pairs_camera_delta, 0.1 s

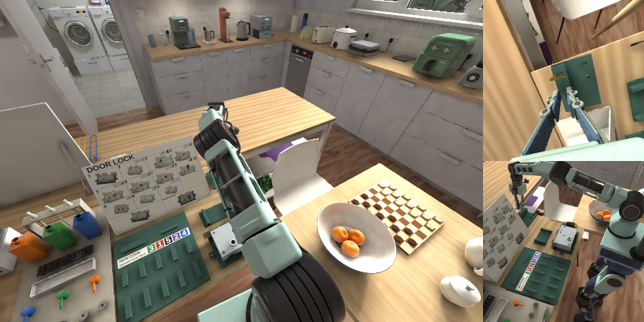R -103 -10 1000, 0 72 69, 42 63 -66, 16. Base. Camera 771, 0 -73 -69

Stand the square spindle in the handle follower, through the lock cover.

position x=+0 y=+0 z=+0 grip=-16 | base forward=+0 left=+0 turn_left=+0.0
